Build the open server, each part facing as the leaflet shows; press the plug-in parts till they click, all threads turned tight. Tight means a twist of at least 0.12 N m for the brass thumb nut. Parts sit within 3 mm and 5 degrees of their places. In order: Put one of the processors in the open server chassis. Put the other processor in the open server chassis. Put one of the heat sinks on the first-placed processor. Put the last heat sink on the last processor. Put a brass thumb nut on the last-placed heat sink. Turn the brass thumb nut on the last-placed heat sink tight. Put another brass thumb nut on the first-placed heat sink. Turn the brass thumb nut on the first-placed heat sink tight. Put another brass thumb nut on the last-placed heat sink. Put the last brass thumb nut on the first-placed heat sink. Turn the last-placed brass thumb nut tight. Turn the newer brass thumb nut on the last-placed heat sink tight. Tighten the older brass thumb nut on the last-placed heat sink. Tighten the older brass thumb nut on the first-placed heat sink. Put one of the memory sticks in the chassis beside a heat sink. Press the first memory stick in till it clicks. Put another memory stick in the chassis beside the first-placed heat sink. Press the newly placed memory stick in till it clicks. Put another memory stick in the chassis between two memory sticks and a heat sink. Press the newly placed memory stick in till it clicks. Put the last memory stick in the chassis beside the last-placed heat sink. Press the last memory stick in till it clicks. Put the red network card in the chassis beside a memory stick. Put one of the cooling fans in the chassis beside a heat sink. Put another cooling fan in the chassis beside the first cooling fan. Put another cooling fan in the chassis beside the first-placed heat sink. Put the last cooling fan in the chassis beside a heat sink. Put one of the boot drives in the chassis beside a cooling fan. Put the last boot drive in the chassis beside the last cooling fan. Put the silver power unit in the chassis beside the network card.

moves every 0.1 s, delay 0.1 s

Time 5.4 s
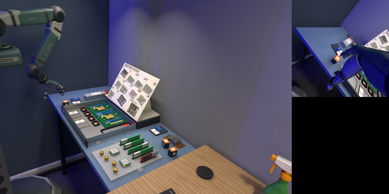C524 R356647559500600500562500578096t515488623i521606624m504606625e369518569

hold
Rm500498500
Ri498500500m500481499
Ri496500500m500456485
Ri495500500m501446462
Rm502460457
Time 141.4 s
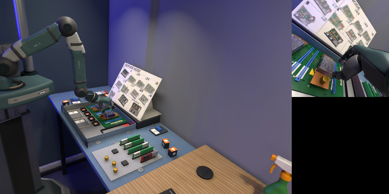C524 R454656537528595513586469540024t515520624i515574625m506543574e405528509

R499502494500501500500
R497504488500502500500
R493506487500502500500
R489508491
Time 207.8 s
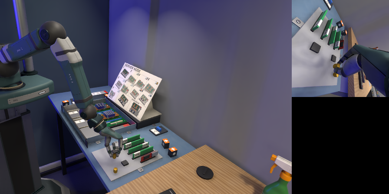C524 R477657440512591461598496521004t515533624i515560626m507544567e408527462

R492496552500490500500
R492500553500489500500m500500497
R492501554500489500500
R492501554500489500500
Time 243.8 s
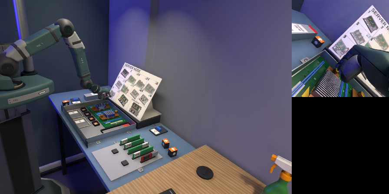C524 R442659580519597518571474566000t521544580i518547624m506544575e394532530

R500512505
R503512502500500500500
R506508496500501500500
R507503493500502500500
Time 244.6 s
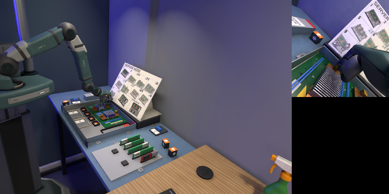C524 R446663578520596518572474564000t521544580i517554626m506544575e397536529

R501500490i500492497
R500496492i500493498
R499492495
R496488500i500496499
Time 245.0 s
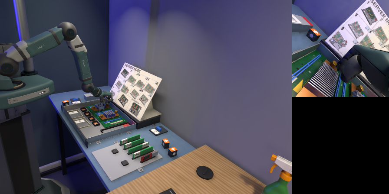C524 R446661575520597517573474563000t521544580i517548625m506544575e397535528

R493487505500499500500i500496498
R490492511500497500500i500499499
R489499515500496500500i500502501
R492508514
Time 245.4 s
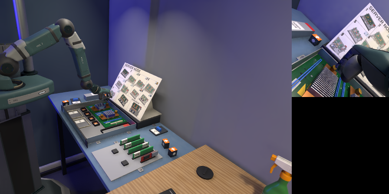C524 R442659580519596518570474566000t521544580i517547624m506544575e394532529

R496513510500498501500
R502512503500500500500
R506508496500501500500
R507503492500502500500
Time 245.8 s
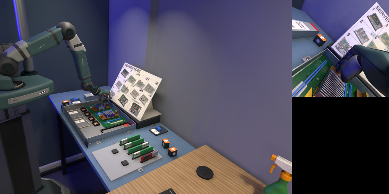C524 R443663581519597518571474566000t521544580i518547624m506544575e396536531

R507501491500502500500
R507501490500502500500
R507501489500502500500
R504500489500502500500i500495498
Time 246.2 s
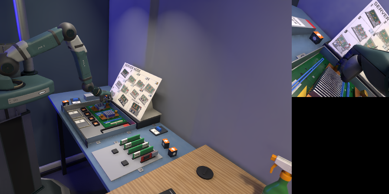C524 R447664578520596518573474563000t521544580i517553626m506544575e397537530

R501499489
R499496491499501500500i500493498
R498492494i501494498
R495488500500500500500i500497499
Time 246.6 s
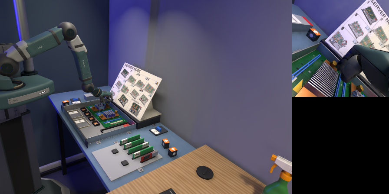C524 R446662575520597517573474563000t521544580i517546624m506544575e397535528

R493487506500498500500i499500500
R490492512500497500500i500502501
R489499515500497500500i500502501
R492508514500497500500
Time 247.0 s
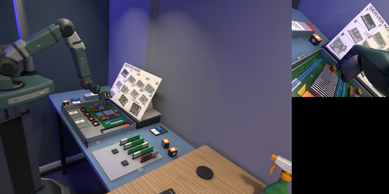C524 R443659579519597518571474565000t521544580i518547624m506544575e394532529

R496513509
R503512502500500500500
R507508496500502500500
R507503493
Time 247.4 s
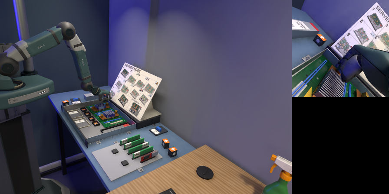C524 R444663581519597518571474566000t521544580i518548625m506544575e396536531

R506501491500502500500
R507501490500502500500
R507501489500502500500i500497499
R504501489500502500500i500493498
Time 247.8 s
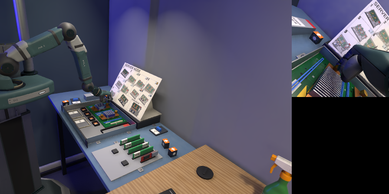C524 R446664578520596517572474564000t521544580i517554626m506544575e397536529

R501500490i500492497
R500496492500501500500i501492497
R498492495i500495498
R495488500i500499500
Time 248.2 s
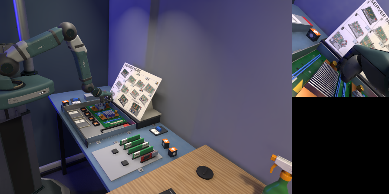C524 R446662575520596517574474562000t521544580i517547624m506544575e397535528

R493486506500498500500
R490492512499497500500i500497499
R489500514499496500500i500499500
R492508513500497500500i500501500
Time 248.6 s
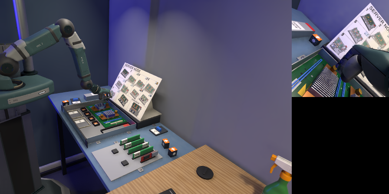C524 R443659579519597517571474566000t521544580i517546624m506544575e394532529

R497513510
R503511503
R506507496500502500500
R507503493i500502501
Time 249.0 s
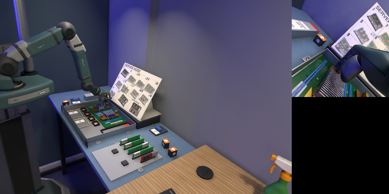C524 R443663581519597518571474566000t521544580i518545624m506544575e396536531

R506502491500502500500
R508502489500502500500i499502501
R509502487500502500500i499501500
R506501487499502501500i500497499
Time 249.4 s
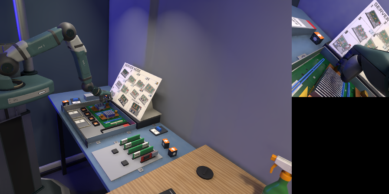C524 R446664578520596518572474564000t521544580i516554626m506544575e397537530

R502499489i500497499
R499496493500501500500i500496499
R498492496
R496488501i500498500
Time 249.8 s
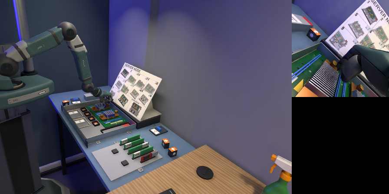C524 R446662575519597517574474563000t521544580i517550625m506544575e397535528

R493486506500498500500i501496499
R490492512500497500500i500498499
R489499514500496500500
R493502510
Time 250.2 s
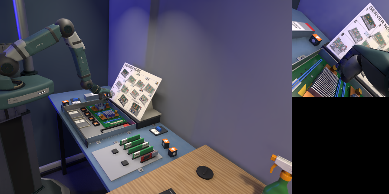C524 R442659580519597518571474566000t521544580i517547624m506544575e394532529

hold
Ri500501501
hold
Ri500499500
Ri500499500
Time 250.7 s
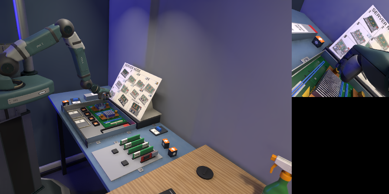C524 R442659580519597518571474566000t521544580i517548625m506544575e394532530

hold
hold
R499506503i500501500
R500512506500499500500
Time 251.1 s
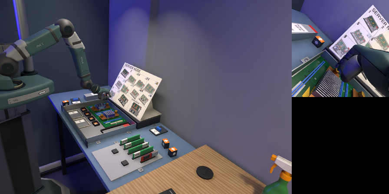C524 R442660581519597518571474566000t521544580i517547624m506544575e394533530

R503512502500500500500
R507508496500501500500
R507503493500502500500i500502501
R506501491500502500500
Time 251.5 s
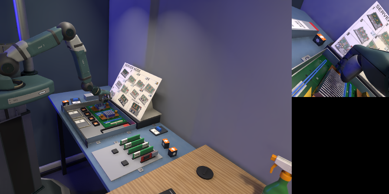C524 R444663581519597518571474566000t521544580i518545624m506544575e396536531

R508501489500502500500i499502501
R509502488500502500500i499501500
R505501487500502500500
R501499489i500498499
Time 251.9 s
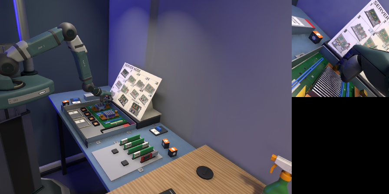C524 R447664577520596518573474563000t521544580i516553626m506544575e398537529

R499496493499501500500i500496499
R499492496i500496499
R496488501500499500500
R493487506i500498499
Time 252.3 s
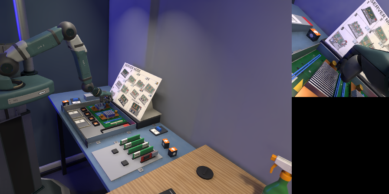C524 R446661575520597517573474563000t521544580i517549625m506544575e397533528

R490492512500497500500
R489499515500496500500i500501500
R492508513i500502501
R497513509i500502501
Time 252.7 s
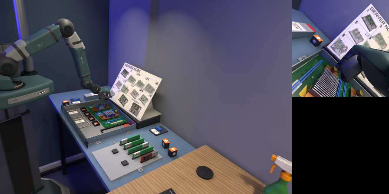C524 R442659580519597518570474566000t521544580i518546624m506544575e394533530

R503512503
R506508496500501500500
R507503493500502500500
R506501491500502500500
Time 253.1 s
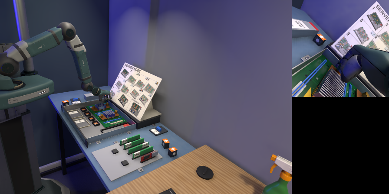C524 R444663581519597518571474565000t521544580i518549625m506544575e396536531

R507501490500502500500
R506501489500502500500i500496499
R504501489i500495498
R501500490499502500500
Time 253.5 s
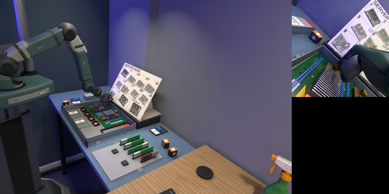C524 R447664578520596518573474563000t521544580i517553626m506544575e398537529

R500496492i500496499
R498491494i501494498
R496488499500500500500
R494487506500498500500i500498499
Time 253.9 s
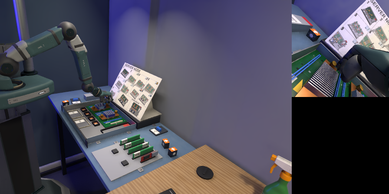C524 R446662575520597517573474563000t521544580i517547624m506544575e397533528

R490492512500497500500
R488499515500496500500i500502501
R492508513500497500500
R497513510
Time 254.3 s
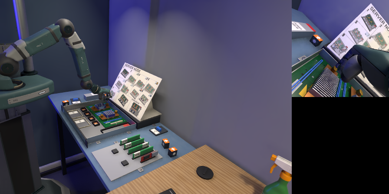C524 R442660580519597518570474566000t521544580i517548625m506544575e394533530

R503512503
R506507496500501500500
R507503493500502500500
R506501491500502500500i500499500
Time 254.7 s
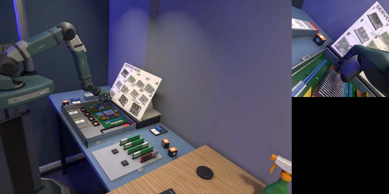C524 R444663581519597518571474566000t521544580i518549625m506544575e396537531

R507501490500502500500
R506501489500502500500i500496499
R504501489500502501500i500494498
R501500489
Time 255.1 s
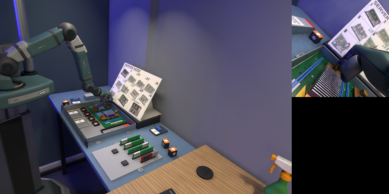C524 R447664577520597517573474563000t521544580i516553626m506544575e398537529

R500496491500501500500
R498492495i501492497
R496488500500499500500i500496499
R494486506500498500500i500497499
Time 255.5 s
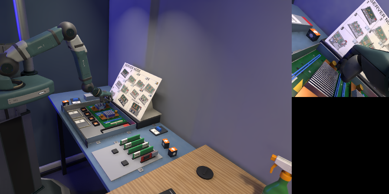C524 R446662575520597517574474563000t521544580i518546624m506544575e397534528

R490492512500497500500i500499500
R489499514500496500500i500502501
R492501510
hold
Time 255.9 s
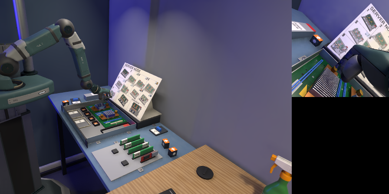C524 R443659580519597518571474566000t521544580i518546624m506544575e394532530

hold
hold
hold
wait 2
R498508503
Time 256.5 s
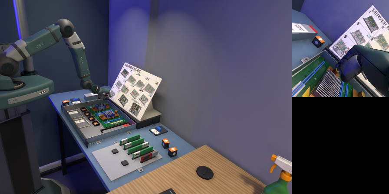C524 R442659580519597518570474566000t521544580i518547624m506544575e394532530

R497515504500499500500
R501513500500500500500
R505506495500501500500
R506502493500502500500
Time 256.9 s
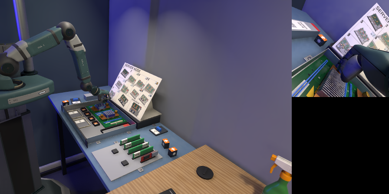C524 R442664580519597518571474566000t521544580i518547624m506544575e396536531

R507501493i499501500
R507501493500502500500i499501500
R507500494
R508500493
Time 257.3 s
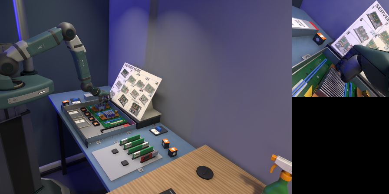C524 R443664580519597518571474565000t521544580i518546624m506544575e396537531

R508500494
R509500494i499503501
R509500495i498506502
R509500495
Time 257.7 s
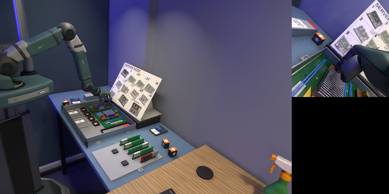C524 R445664581519596518572474564000t521544580i518546624m506544575e397537531

R507501495i498505501
R502500500
R499499506i499500500
R499499506500499500500
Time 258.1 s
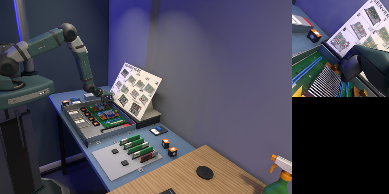C524 R447664579519597517572474564000t521544580i517549625m506544575e397537530

R501499503
R500498502i500499500
R498497503500499500500
R496492502
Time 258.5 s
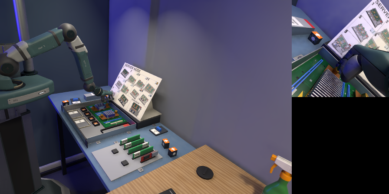C524 R447663582519597518571474565000t521544580i517549625m506544575e397537531

R495489501500499500500i500499500
R491490500500499500500
R488496500500498500500
R489505498
